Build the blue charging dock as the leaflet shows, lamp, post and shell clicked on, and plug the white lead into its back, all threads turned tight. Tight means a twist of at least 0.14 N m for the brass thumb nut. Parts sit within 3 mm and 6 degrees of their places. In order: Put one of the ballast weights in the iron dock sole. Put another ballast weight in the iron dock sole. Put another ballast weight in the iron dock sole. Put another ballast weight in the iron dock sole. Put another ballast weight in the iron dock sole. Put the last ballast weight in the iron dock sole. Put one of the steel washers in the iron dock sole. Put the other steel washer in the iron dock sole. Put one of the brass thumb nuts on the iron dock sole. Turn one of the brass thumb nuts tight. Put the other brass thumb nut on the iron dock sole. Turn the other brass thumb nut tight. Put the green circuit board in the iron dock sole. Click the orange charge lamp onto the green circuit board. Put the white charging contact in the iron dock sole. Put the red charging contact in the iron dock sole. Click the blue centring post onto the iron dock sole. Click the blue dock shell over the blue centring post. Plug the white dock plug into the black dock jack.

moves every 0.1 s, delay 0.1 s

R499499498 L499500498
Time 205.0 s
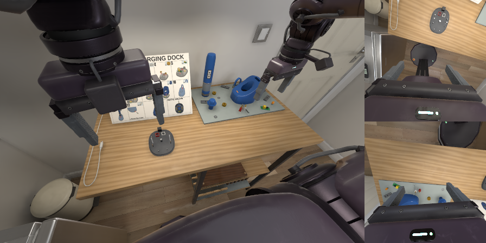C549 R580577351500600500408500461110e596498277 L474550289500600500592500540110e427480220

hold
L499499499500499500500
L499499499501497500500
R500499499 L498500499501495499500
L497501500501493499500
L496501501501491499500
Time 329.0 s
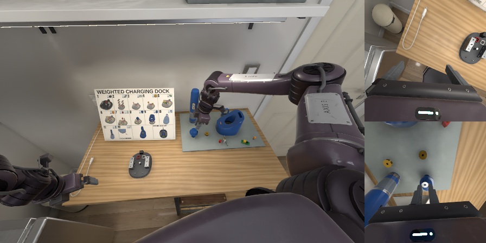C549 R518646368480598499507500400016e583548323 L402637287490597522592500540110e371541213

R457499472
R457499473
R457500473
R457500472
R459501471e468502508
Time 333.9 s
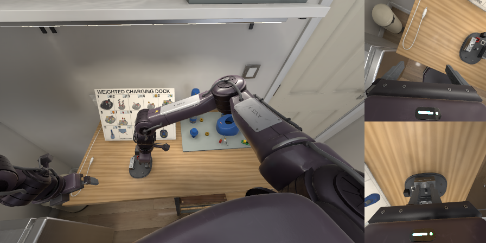C549 R453659324480598498507500400024e535560330 L402637287490597523592500540110e372541213

hold
hold
R501493500
R503485501
R511477504500497500500
R521473509500494499500e516478504
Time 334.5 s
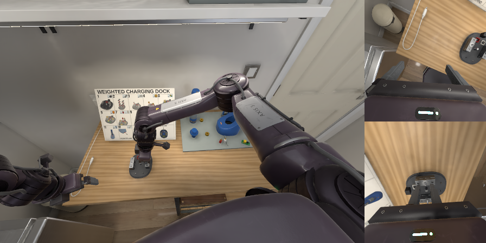C549 R455655325480598498508500400024e536559330 L402637287491597522592500540110e372541213

R533476515500490498500e525479504
R541482519500487498500e531484502
R545487521500487498500e532485500
R546489522501487497506
R547492522501486496500
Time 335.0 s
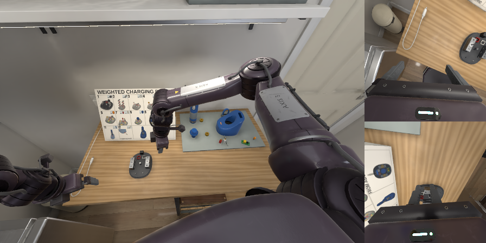C549 R474645335484599495528500404024e552548331 L402637287490597522592500540110e372541213

R546494522501485496510
R547496522502485496500
R547495523502486496513e523488494
R547494522502486496500
R546494522502486497500
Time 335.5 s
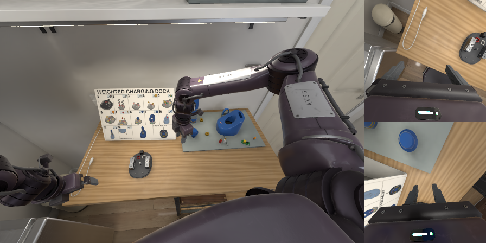C549 R500641348493600495554500416037e568542328 L402637286490597522592500540110e372541213

R545498523502486498500
R545504524502486498503
R543510525502485497500
R541516525502485498500
R538521525502485498500e508516499
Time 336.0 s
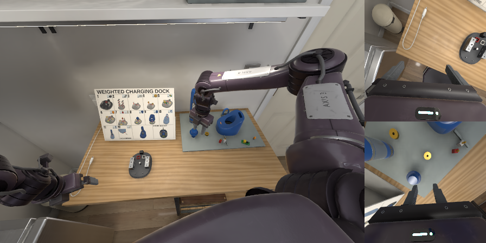C549 R524644361498600497575499434040e579541324 L402637287490597523592500540110e372541213

R535525523503486498500e506520500
R526525516502490499500
R515522509501493500500
R506515503
R501508500
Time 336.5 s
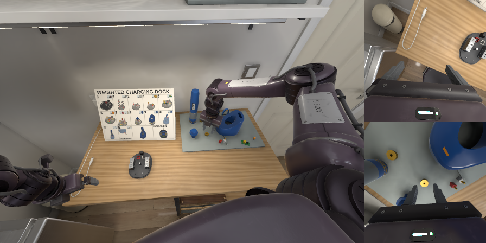C549 R538657371500600499587499450040e581549324 L402638286490597522592500540110e371542213

hold
hold
hold
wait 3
R499499498
hold
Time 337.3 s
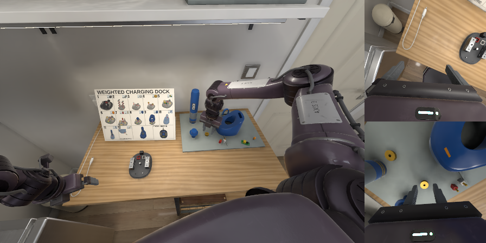C549 R538659371500600500587500450040e581550324 L402638286490597522592500540110e372542213

hold
hold
R500503499
R499508499501499500500
R499512499
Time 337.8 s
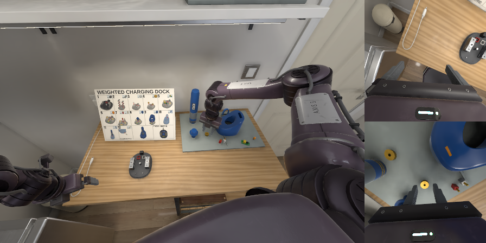C549 R537660371500600500587500450040e581550324 L402638287490597522592500540110e372542213

R500514499
R500511499
R500506499
R501502499
hold
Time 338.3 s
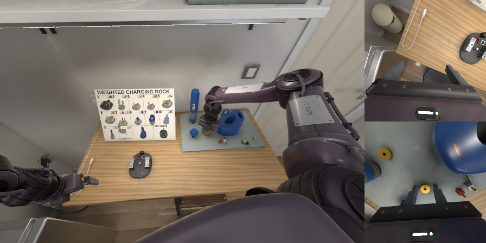C549 R537666371500600500587500451040e579553325 L402638286490597522592500540110e372542213

hold
R500499499500500500460
hold
hold
hold
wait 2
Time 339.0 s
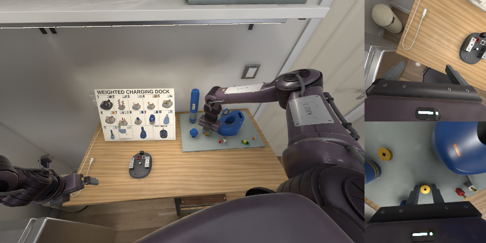C549 R537666371500600500587500451025e579553325 L402638286490597522592500540110e372542213

hold
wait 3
R500494499
R499488498
R494476494500497500500
R487466488500493500500
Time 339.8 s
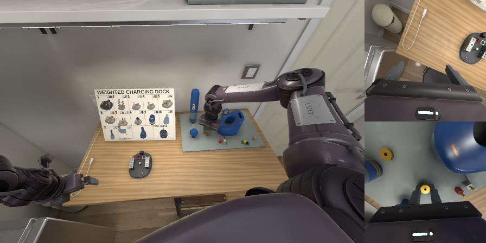C549 R537663371500600500587500451024e580552325 L402638286490597522592500540110e372542213

R478464481500488500500
R469468476500484500500e492483502
R461475474500482499500e483485506
R457482474500482499500e475490509
R454488474499482500500e471493510
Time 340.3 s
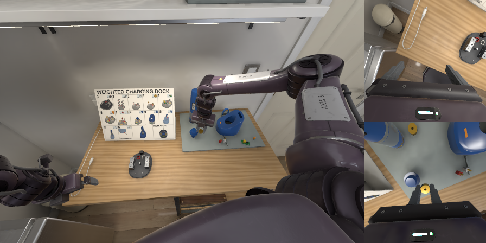C549 R523646361500600501596500473024e579543325 L402637287490597522592500540110e371541213

R453492475499482500500e467495510
R453495475500482500500e464495509
R452495475500482501500
R452496475500483501500
R453498476500483500500
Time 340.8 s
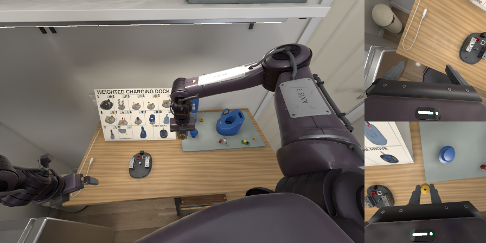C549 R497642347500600501600500508024e561540329 L402637286490597522592500540110e372541213

R452501477500482500500
R452503478500482501500
R452505480500482501500e450502494
R452506480500482500500
R452506481500482500500
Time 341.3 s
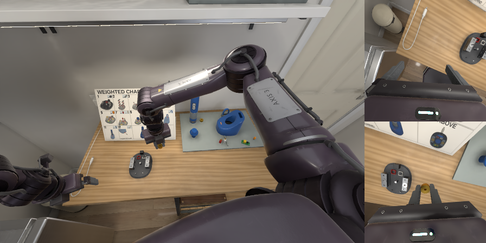C549 R470643335500600500591500542024e536541329 L402638286490597522592500540110e372541213

R452507481500482501500
R453510482500482501500
R455512483500483501500
R465513486501487501500
R478515490501491501500
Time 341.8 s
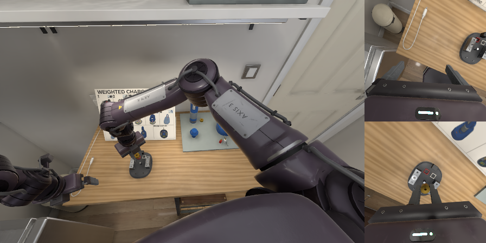C549 R443649325500600500571500570024e510546319 L402638287490597522592500540110e372541213

R490512496
R499507499500499500500
R502503500
hold
hold
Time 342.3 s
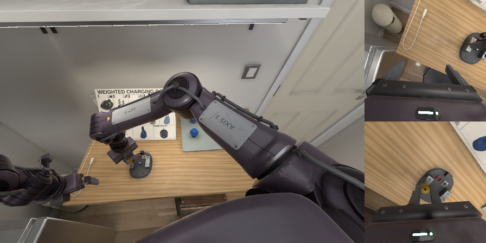C549 R436655323500600500565500576024e503551314 L402638287490597522592500540110e372541214

hold
hold
hold
R504499500
hold
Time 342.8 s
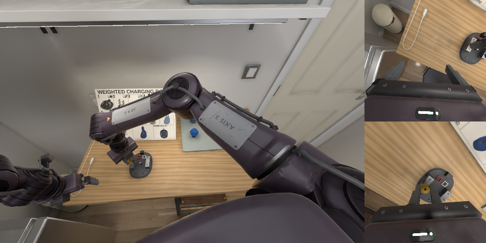C549 R436655323500600500565500576024e503551315 L402638287491597523592500540110e373541214

hold
hold
R501501499
R501503499500500501500
hold
R502501500
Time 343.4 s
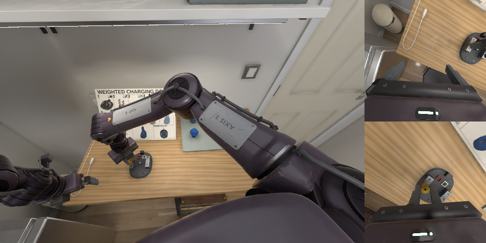C549 R436656323500600500565500576024e503551315 L402638287491597523592500540110e373541214

hold
hold
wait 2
R501499500
R501501500
R502503500
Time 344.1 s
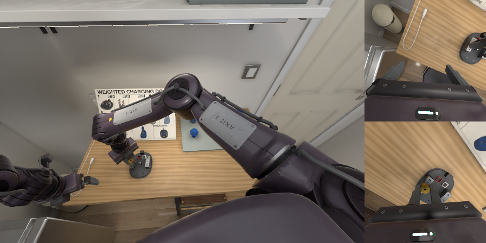C549 R436656323499600500565500576024e503551315 L402638287490597523592500540110e373541213

R502504499e498509499
R502504499e499511499
hold
hold
hold
R502500500500520500500
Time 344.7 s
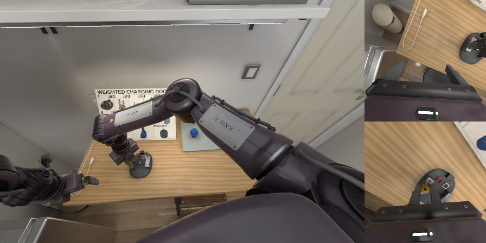C549 R436658323499600500565500576024e503554315 L402638287490597523592500540110e372541214

R502500500500541500500
R502500500500549500500
R502500500499549500500
R502500500500549500500
R502500500500549500500
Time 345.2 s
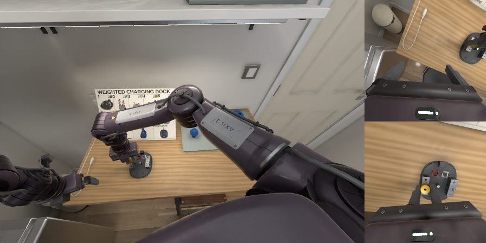C549 R436658323500600500598500517024e505560316 L402638287490597523592500540110e372541214

R501500500500549501500
R501500500500549500500e499504497
R501500500500548500500e498500497
R501500500500548501500e497501499
R501500500500549501500e498500499
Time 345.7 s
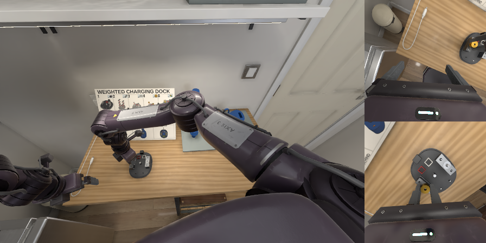C549 R436658324500600500572500431024e505564316 L402637287490597523592500540110e372541214

R501500500500549500500e496500497
R501500500500549500500e496500497
R501500500500549501500e497500499
R501500500500548501500
R501500501500548500500e496501497
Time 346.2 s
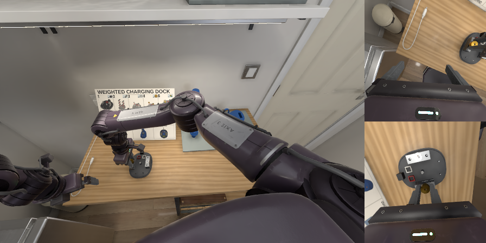C549 R436658323500600500486500401024e505564316 L402638287490597523592500540110e372541214

R501500501500549500500
R501500501501545501510
R501500501501528501500
hold
hold
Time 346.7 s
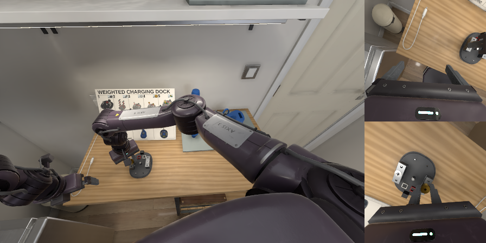C549 R436658323500600500419500441024e506567316 L402638287491597523592500540110e372541214

R501500500500500500500
R501499498
hold
hold
hold
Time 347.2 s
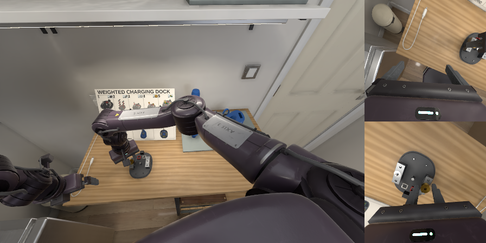C549 R436659323500600500419500442034e506567315 L402638287491597522592500540110e373541213

hold
R502499500500477500500e497492499
R502499499500455500500
R501498499500449500500
R501499499500448500500
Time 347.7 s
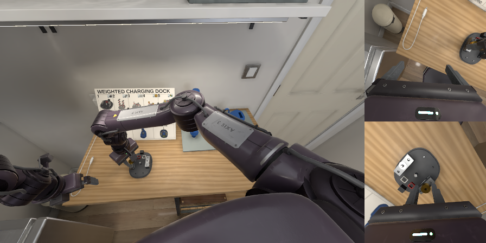C549 R436658323500600500451500413034e506564316 L402637287490597523592500540110e373541213

R502499499500447500500e494485496
R502499499500448500500
R502499499500448500500
R502500499500448500500
R502499500500448501500
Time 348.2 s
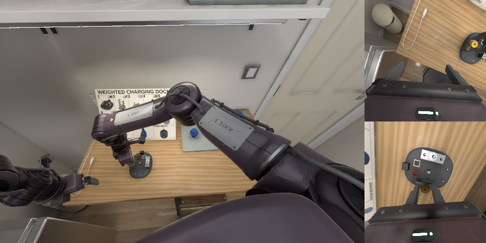C549 R436659323500600500548500412034e503557315 L402638287491597522592500540110e372541214

R502499499500448501500e498497499
R502499499500448500500e497502498
R502499500501448500500e498500497
R501499499501448500500e496502498
R501498499500448500500e498504498
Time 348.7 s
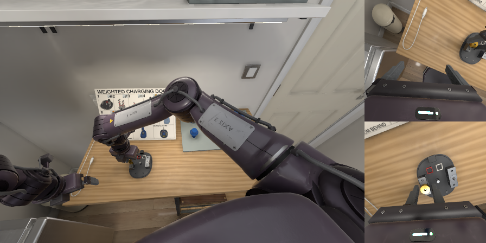C549 R436658323500600500600500493034e503554315 L402637287490597522592500540110e373541213

R502499499500448500500e498502499
R502499500500448500500e498502498
R502499499500448500500e498502498
R502499499500448500500e497501498
R502500499500447500500e497502498
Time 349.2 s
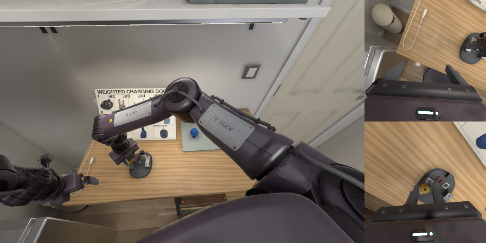C549 R436658323500600500559500581034e503554315 L402638287490597523592500540110e373542213

R501500499500447500500e497502497
R501499499500448500500e497501498
R502498500500448500500e498500499 Le499499501
R502499500500448500500e498502498
R502499500500448501500e498502498
